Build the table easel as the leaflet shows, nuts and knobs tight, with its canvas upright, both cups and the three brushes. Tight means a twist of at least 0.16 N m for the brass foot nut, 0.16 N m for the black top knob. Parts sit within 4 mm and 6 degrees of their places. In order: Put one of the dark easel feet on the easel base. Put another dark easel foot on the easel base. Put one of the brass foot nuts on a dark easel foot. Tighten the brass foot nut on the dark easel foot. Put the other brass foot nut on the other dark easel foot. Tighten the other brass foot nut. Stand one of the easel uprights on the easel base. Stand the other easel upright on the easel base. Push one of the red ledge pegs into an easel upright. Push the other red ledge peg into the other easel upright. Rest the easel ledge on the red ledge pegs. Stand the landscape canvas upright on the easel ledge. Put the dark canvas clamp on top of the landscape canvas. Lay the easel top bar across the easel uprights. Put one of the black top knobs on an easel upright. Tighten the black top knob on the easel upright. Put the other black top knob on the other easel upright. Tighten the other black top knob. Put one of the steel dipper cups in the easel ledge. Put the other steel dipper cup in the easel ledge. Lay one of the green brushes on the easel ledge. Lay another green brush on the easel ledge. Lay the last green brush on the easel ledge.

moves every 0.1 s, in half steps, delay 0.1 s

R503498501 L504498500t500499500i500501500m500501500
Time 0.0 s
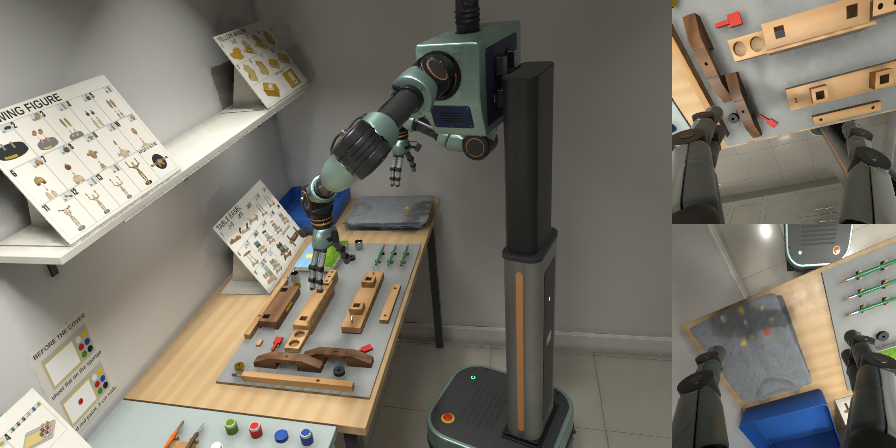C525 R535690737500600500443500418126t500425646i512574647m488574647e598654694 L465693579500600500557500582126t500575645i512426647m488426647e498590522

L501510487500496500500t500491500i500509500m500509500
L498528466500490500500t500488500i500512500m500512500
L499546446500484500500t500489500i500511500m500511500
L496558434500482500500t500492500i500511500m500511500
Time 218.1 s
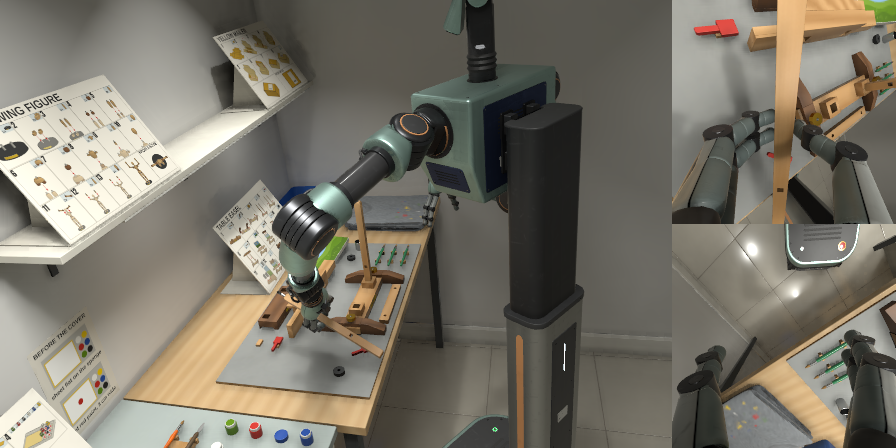C525 R559708679500600500422500437126t500425646i512574647m488574647e607672620 L456717562502581558563454562014t500516645i512485646m488485646e467609478

L537478530522516506500
L534478529522514506500
L538476532525516507500
L541474535530518509500
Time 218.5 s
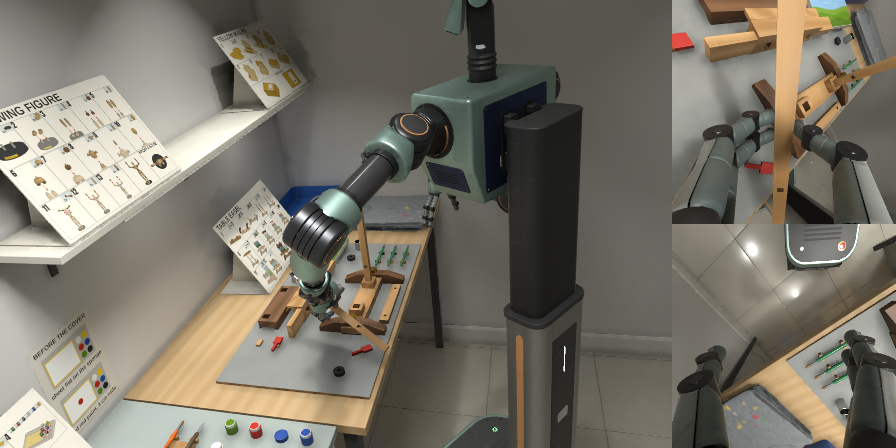C525 R559708679500600500422500437126t500425646i512574647m488574647e607672620 L463712569506571570571448547014t500516645i512485646m488485646e472612475

L543472538533520510500
L545470539533520512500
L547470539533520510500
L545470539531520511500
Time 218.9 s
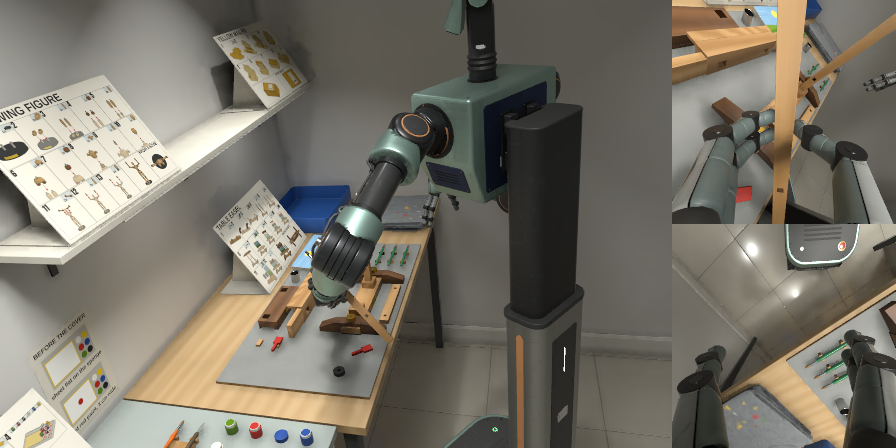C525 R559708679500600500422500437126t500425646i512574647m488574647e606672620 L472706577512554583580446524014t500516645i512485646m488485646e483622471

L543468538532520513500
L540470533532518513500
L537470530530518515500
L533466527531516517500
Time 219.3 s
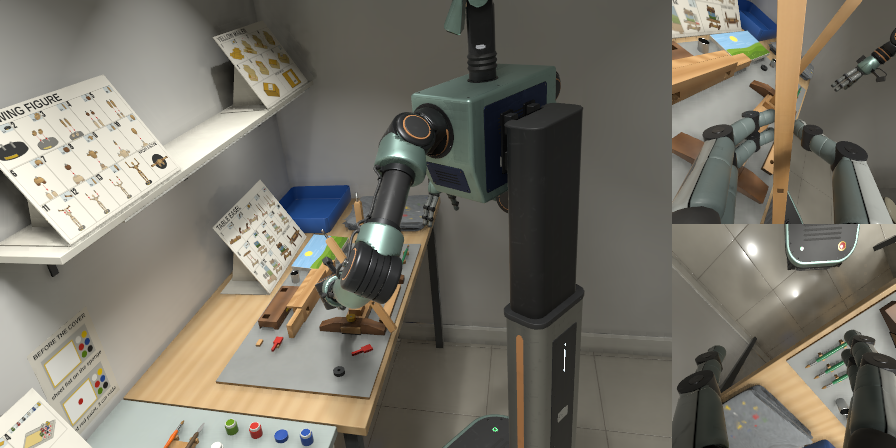C525 R559708679500600500422500437126t500425646i512574647m488574647e606672620 L481700585520535591587450500014t500516645i512485646m488485646e494633471

L529464522530516520500
L525464518528514520500
L519464514527512523500
L512464508528508525500
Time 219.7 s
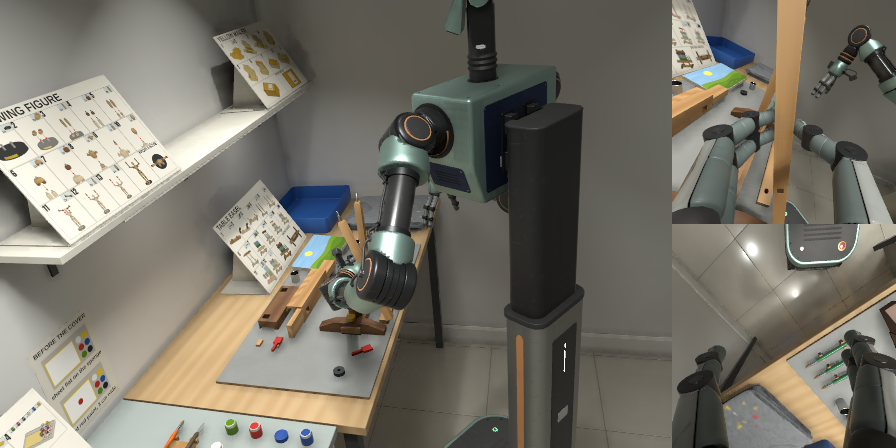C525 R559708679500600500422500437126t500425646i512574647m488574647e606672620 L487691590527517595593468480014t500516645i512485646m488485646e501641473

L508464503529508527500
L507464501527506528500
L507468501524506526500
L507478501520504522500
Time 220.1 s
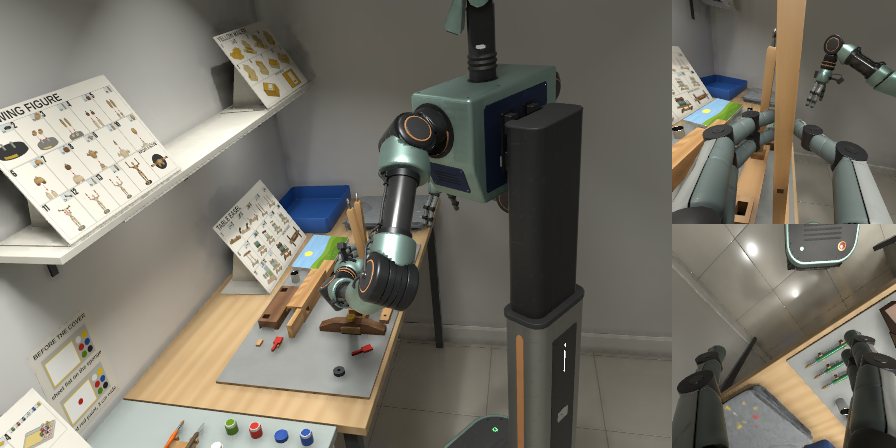C525 R559708679500600500422500437126t500425646i512574647m488574647e606672620 L488685591529505596595489472014t500516645i512485646m488485646e502641474

L504488500513504516500
L504494498507502506500
L504498498
hold
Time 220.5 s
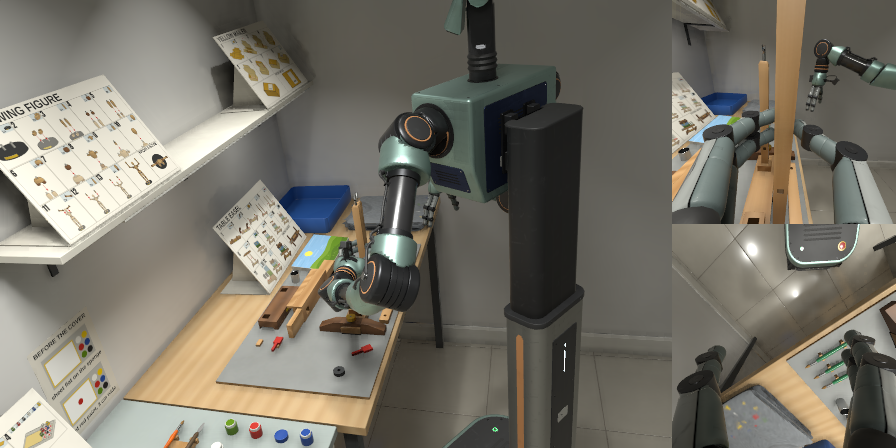C525 R559708679500600500422500437126t500425646i512574647m488574647e606672620 L488683591530500595595500470014t500516645i512485646m488485646e503643474

hold
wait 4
Lm500517492
hold
hold
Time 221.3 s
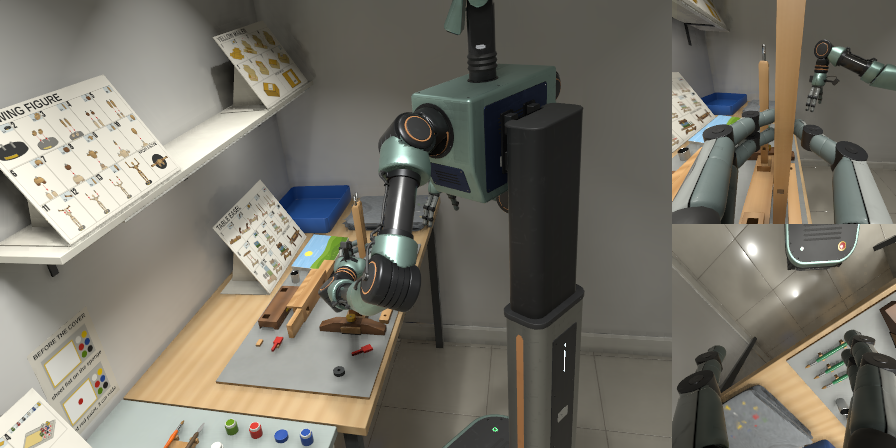C525 R559708679500600500422500437126t500425646i512574647m488574647e606672620 L488683591530500595595499470014t500516645i512485646m488485646e503643475

L481502506499498503500
L460506513499496503500
L450508515
L452508514500496500500
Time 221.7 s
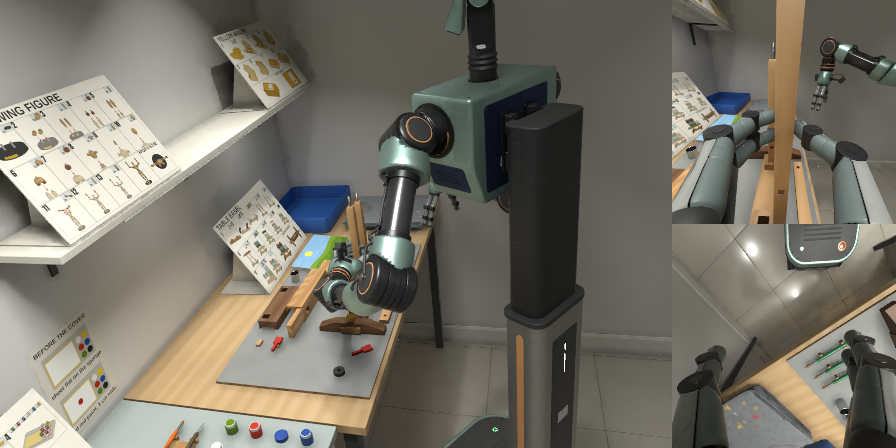C525 R559708679500600500422500437126t500425646i512574647m488574647e606672620 L481684593529500596596500471014t500516645i512485646m488485645e500645478

L471504508
hold
hold
hold
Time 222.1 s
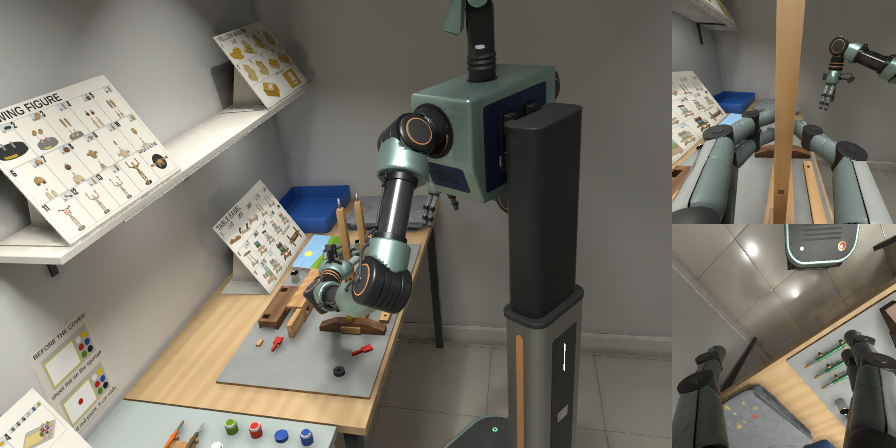C525 R559708679500600500422500437126t500425646i512574647m488574647e606672620 L477685594528500596596500472014t500516645i512485646m488485645e499646479

hold
hold
hold
L503500501
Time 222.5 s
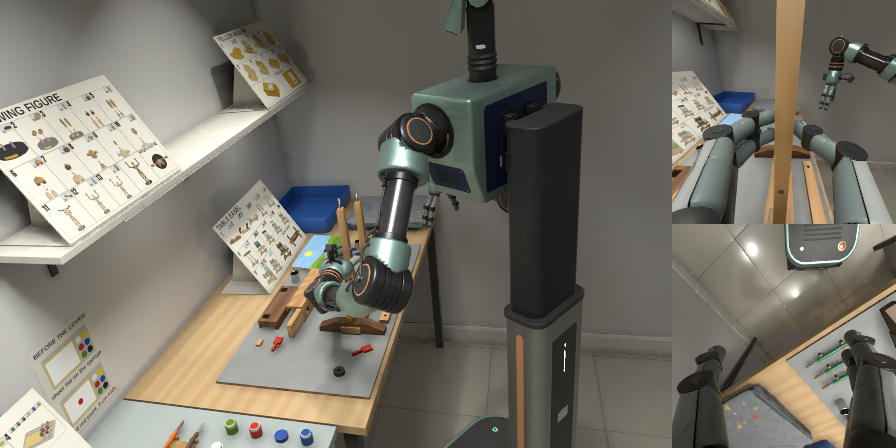C525 R559708679500600500422500437126t500425646i512574647m488574647e606672620 L477685594527501596596500473014t500516645i512485646m488485645e499646479

L503504501
L502508499
L502510499
L502510499
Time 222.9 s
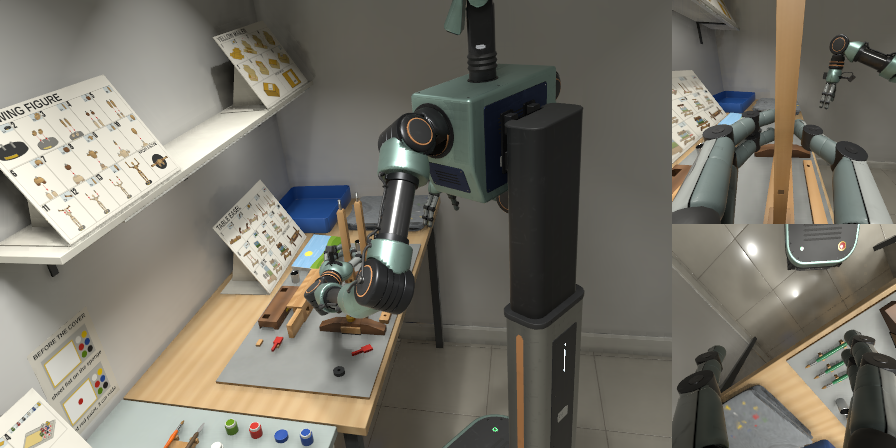C525 R559708679500600500422500437126t500425646i512574647m488574647e606672620 L477687594528500596596500472014t500516645i512485646m488485645e500648480

L504512498
L502498499
hold
hold
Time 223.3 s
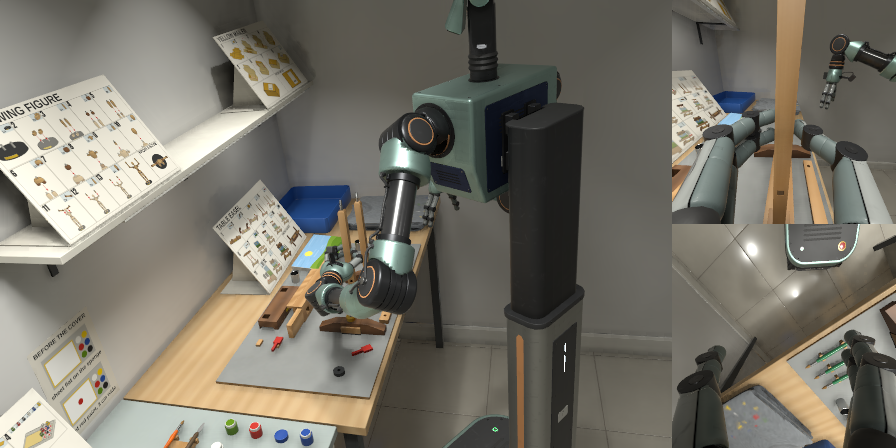C525 R559708679500600500422500437126t500425646i512574647m488574647e606672620 L477687595528500596596500472014t500516645i512485646m488485645e500649481

hold
hold
hold
L513490494
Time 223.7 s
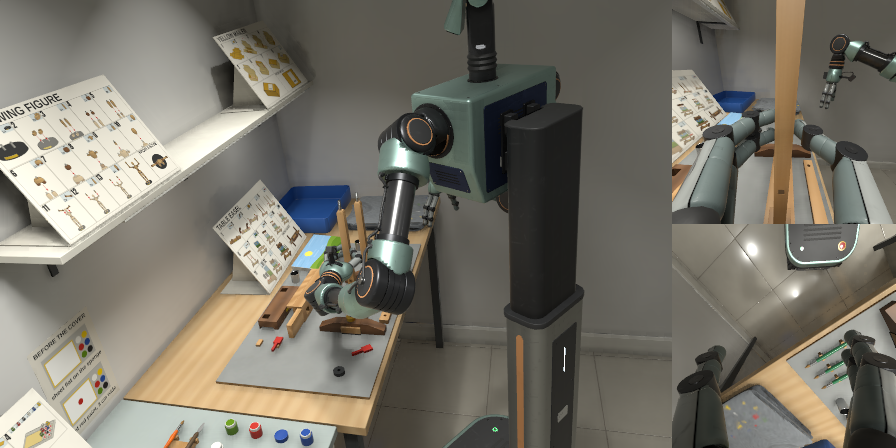C525 R559708679500600500422500437126t500425646i512574647m488574647e606672620 L477687595527500596596500473014t500516645i512485646m488485645e500648481

L522484490
L534482488
L541486484
L546486485
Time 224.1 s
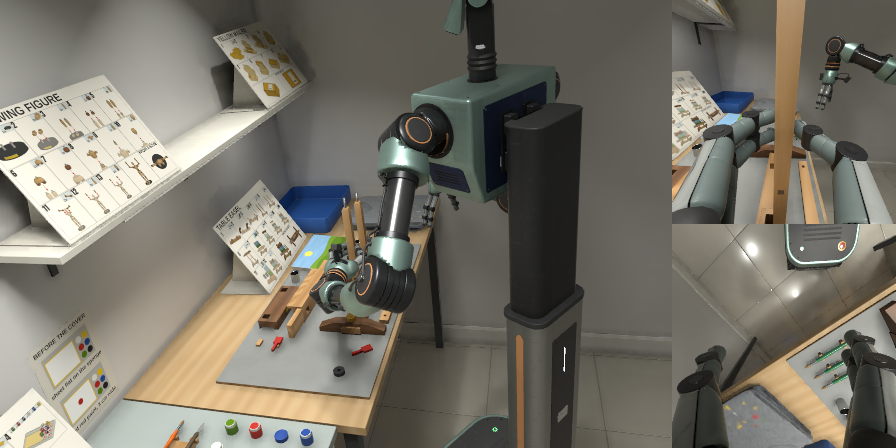C525 R559708679500600500422500437126t500425646i512574647m488574647e606672620 L482684593527501596596500473014t500516645i512485646m488485645e500645477

L544488485
L529492492
hold
hold
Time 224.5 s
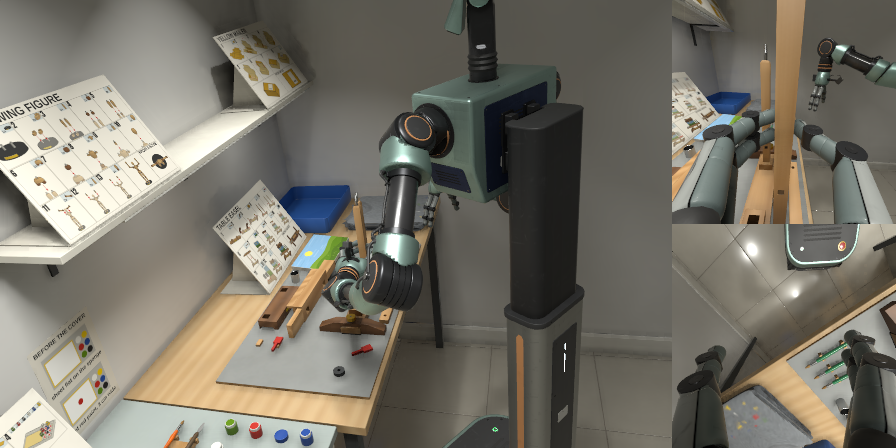C525 R559708679500600500422500437126t500425646i512574647m488574647e606672620 L489683591527501596596500473014t500516645i512485646m488485645e503642473

hold
hold
hold
hold
L481502506
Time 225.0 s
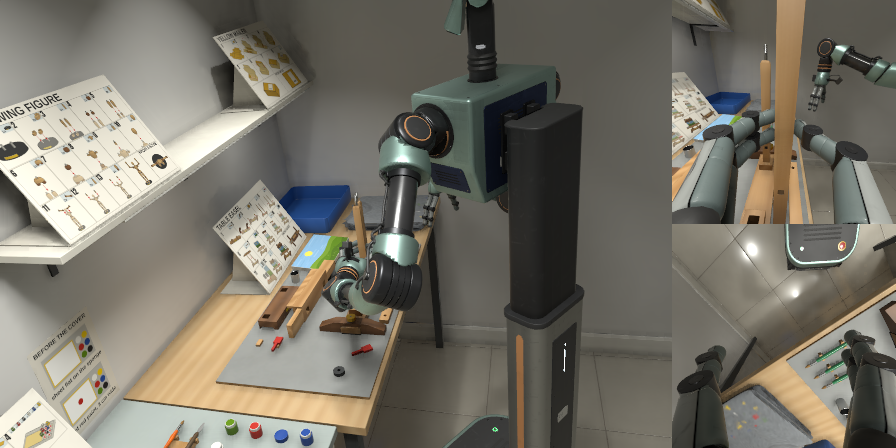C525 R559708679500600500422500437126t500425646i512574647m488574647e606672620 L489683591527501596596500473014t500516645i512485646m488485645e503642473

L458506514
L447508518503502501500
L451508517
L470504511
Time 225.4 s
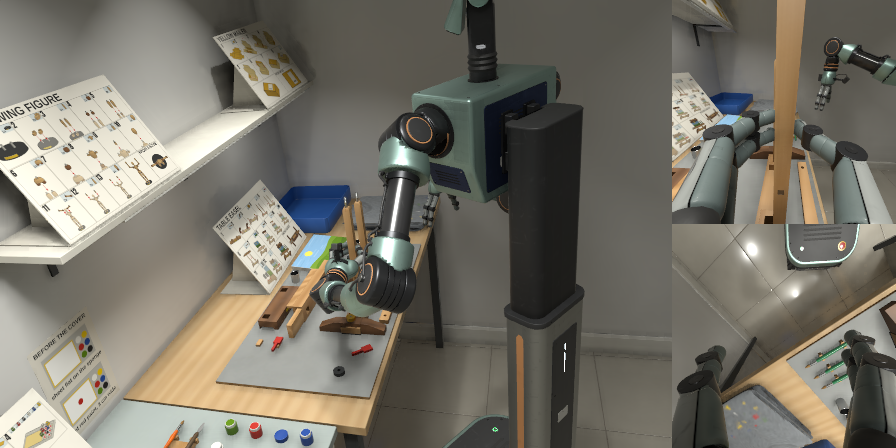C525 R559708679500600500422500437126t500425646i512574647m488574647e606672620 L479685594528499596596501472014t500516645i512485646m488485645e499647479

hold
hold
hold
hold
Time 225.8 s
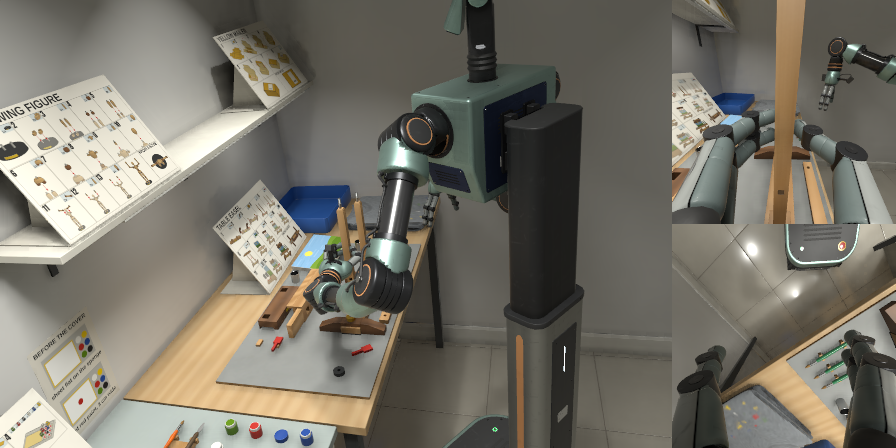C525 R559708679500600500422500437126t500425646i512574647m488574647e607672620 L477685594528499596596501472014t500516645i512485646m488485645e499647480

Lt500482493m500518492
hold
hold
hold
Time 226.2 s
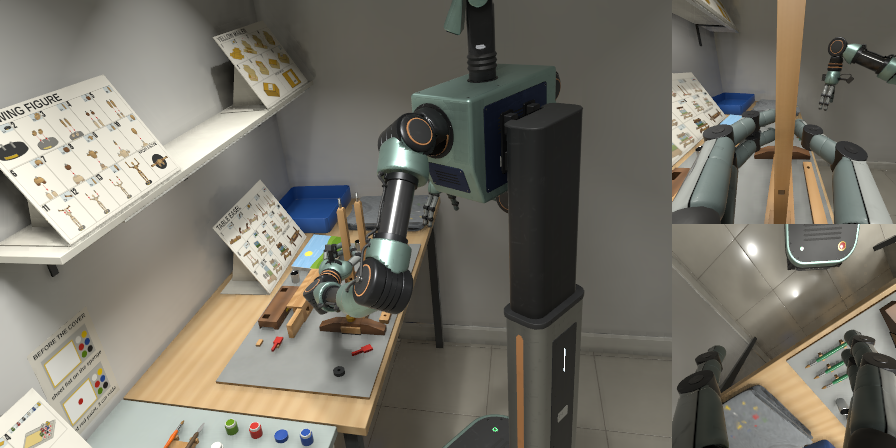C525 R559708679500600500422500437126t500425646i512574647m488574647e606672620 L477685595528500596596501472014t500517645i512485646m488486645e499647480

Lt500482492i500513495m500516492
L502502499
L502508499t500483493m500516493
L502510499500498500500
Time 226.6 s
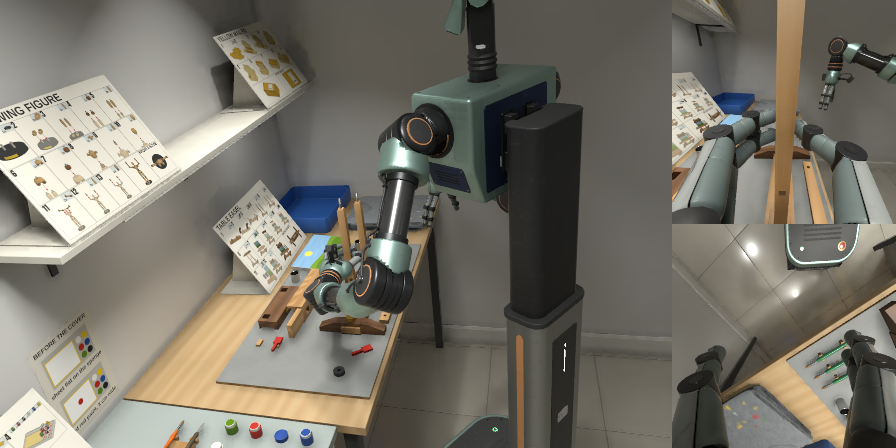C525 R559708679500600500422500437126t500425646i512574647m488574647e606672620 L477686594528500596596501472014t500517645i512485646m488486645e500648480

L504510498
L504510498
L502498499500500500500
hold
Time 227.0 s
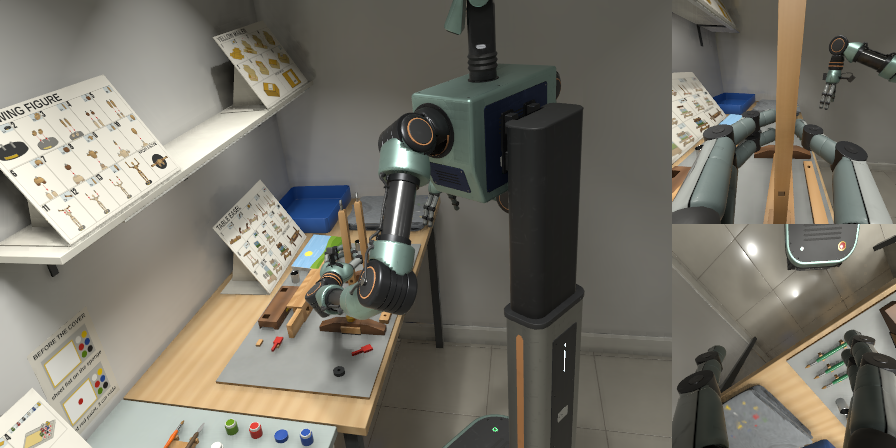C525 R559708679500600500422500437126t500425646i512574647m488574647e606672620 L477687595528499596596501472014t500517645i512485646m488486645e501649481

hold
hold
L504498498
hold
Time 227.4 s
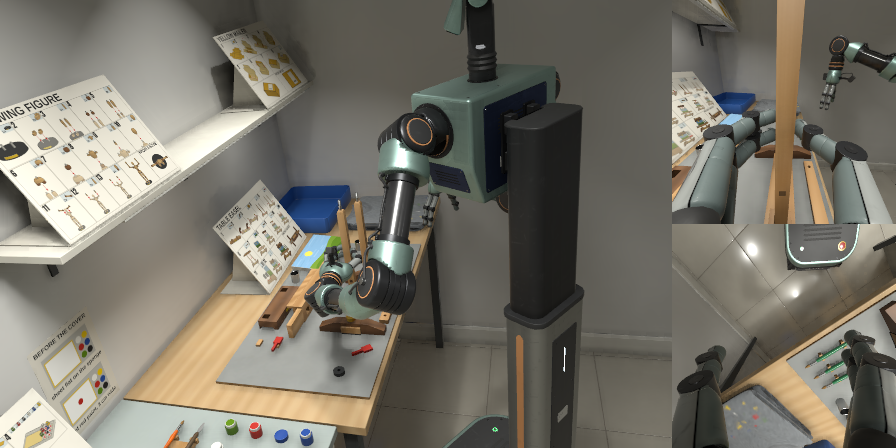C525 R559708679500600500422500437126t500425646i512574647m488574647e606672620 L477687595527499596596500473014t500517645i512485646m488486645e500649481

hold
L502500499500504500500
L501500502498508501500
L501500502498508501500
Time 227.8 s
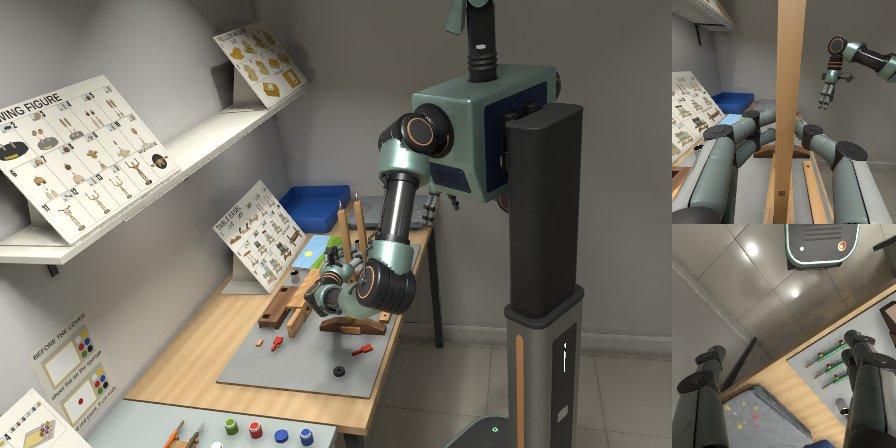C525 R559708679500600500422500437126t500425646i512574647m488574647e606672620 L477687595529499596596500471014t500517645i512485646m488486645e500649481

L504500498
hold
L505500496
L502500495
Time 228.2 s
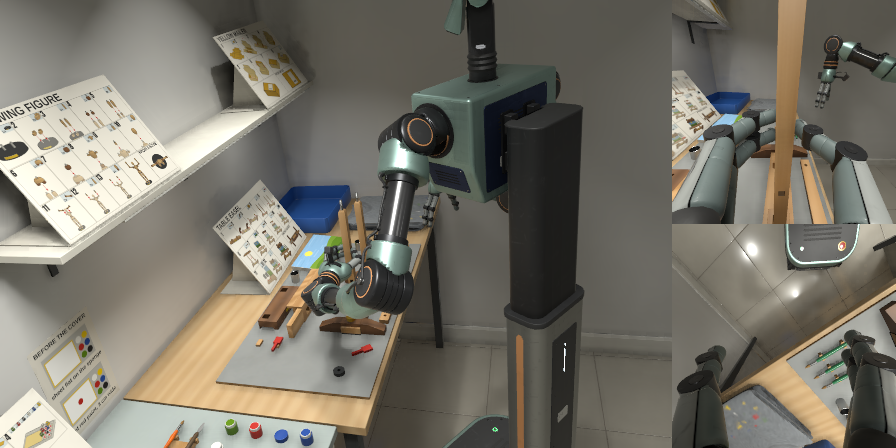C525 R559708679500600500422500437126t500425646i512574647m488574647e606672620 L478687595532500595595500468014t500517645i512485646m488486645e499649482

L500500496
L500500496500494500500
L500500496500484500500
L501500497500484500500
